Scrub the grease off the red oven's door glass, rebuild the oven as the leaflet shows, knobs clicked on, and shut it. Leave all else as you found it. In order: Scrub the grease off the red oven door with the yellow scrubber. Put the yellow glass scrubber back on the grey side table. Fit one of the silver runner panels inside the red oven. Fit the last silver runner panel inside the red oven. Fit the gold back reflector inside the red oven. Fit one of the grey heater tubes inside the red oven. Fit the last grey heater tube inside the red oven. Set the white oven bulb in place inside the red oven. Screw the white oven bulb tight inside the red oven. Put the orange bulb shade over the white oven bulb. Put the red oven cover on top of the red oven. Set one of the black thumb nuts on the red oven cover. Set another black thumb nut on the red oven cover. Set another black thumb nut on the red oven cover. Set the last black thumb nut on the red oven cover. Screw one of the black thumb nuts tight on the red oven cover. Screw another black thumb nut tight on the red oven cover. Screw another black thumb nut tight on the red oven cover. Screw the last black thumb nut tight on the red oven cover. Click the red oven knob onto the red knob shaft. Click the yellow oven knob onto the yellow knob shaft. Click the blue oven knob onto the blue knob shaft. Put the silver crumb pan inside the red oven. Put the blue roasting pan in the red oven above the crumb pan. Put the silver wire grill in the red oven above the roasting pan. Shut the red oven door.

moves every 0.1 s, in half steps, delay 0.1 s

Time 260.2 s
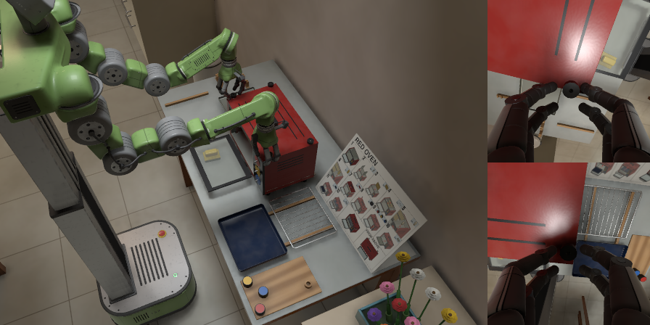C551 R510796496500600500549500413034t518475646i518525647m482524646r482475647e438737468 L478796585500600500419500442034t518525646i518474647m482475647r482525647e408756561

R496498499
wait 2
R494500499500502500500t500502501i500497500m500498501r500503500 L494498499500502500500t500498500i500503500m500503500r500497500
R492500500500506500500t500507501i500494500m500496501r500505500 L494498499500506500500t500495500i500506500m500505500r500495500
R492498500500508500500t500504500m500495500r500505500 L494498501500508500500m500505500r500495500
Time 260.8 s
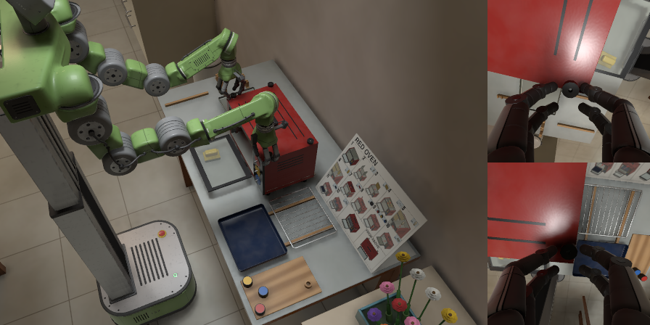C551 R510796496500600500548500412032t518476647i518524647m482524647r482477647e437737468 L478796585500600500418500443032t518524646i518476647m482477647r482523647e408756561

R496498499500508500500t500506500i500494500m500494500r500505500 L496498501500508500500t500495500i500506500m500505500r500495500
R498498500500506500500t500504500i500499500m500494500r500505500 L498498500500506500500t500495500i500506500m500505500r500495500
R496498503500514500500t500503499i500495498m500496499r500503499 L500498500500514500500t500499500i500502500m500501500r500499500
R495498507500552498500t500507497i500488495m500491496r500509496 L504498501500550500500t500494498i500509497m500508497r500492497
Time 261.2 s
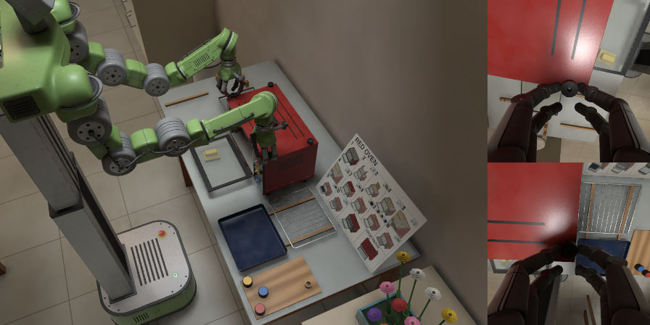C551 R509796496500600500543500410023t518482647i518521647m482517647r482483647e437738468 L478796585500600500415500448022t518520647i518482647m482483647r482517647e408756561

R494498513500594498500t500512495i500480492m500485493r500515493 L511498504500590500500t500488495i500517492m500516493r500484493
R497498517500614500500t501514494i500479492m500484493r500516493 L513498504500610500500t500484493i500523489m500520490r500479490
R501498516502618500500t501515493i500479491m500488494r500512494 L514496499500612500500i500521490m500514493r500486493
R505496515500618500500t501517493i500477491m500489496r500510496 L513496495500612500500t500483493i500523490m500511495r500489495
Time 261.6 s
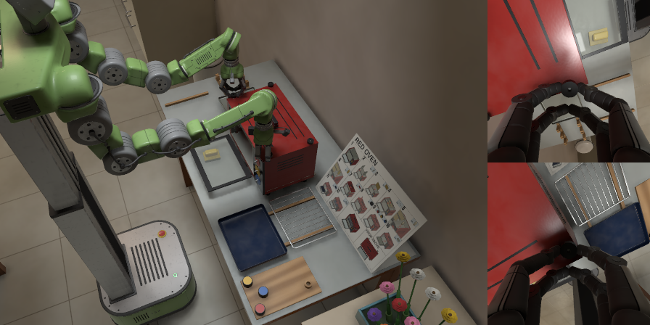C551 R509796499500600500477500403019t518483646i518518646m482506642r482494641e437740470 L481797586500600500401500510018t519518646i518483646m482494641r482506642e410754562

R507496513500620500500t500517493r500510496e516504511 L511496492500614498500m500511496
R510496510500620498500e518502511 L510496490500614498500
R511496506500618498500 L508496486500612498500
R513498502500618500500t500516494i500480492m500493496r500508497 L503496485500612500500
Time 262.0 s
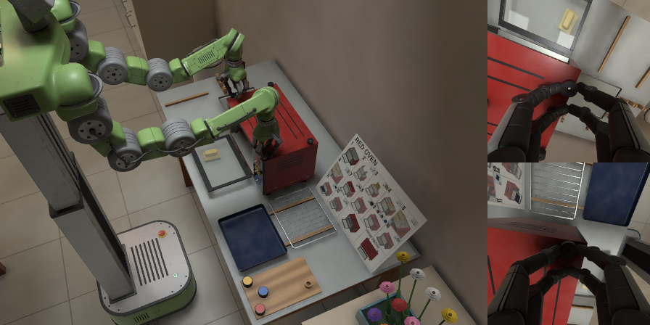C551 R511796502500600500411500455018t518482646i518517646m482505643r482494642e440742472 L484796584500600500441500581018t519517646i518483646m482495642r482506642e411751561

R514498499500620500500t500515494i500483493m500494497r500507497 L501496484500612500500t499485494i500522490m500510495r500490495
R513498495500620500500t501514495i500485494m500496498r500505498 L499496484500614500500
R511498492500620500500t501513496i500486495m500497499r500504499 L495496483500614498500t499486495i500522491m500508496r500491496
R508498488500620500500t501512495i500487495r500503499 L491496483500612498500t500487495i500521491
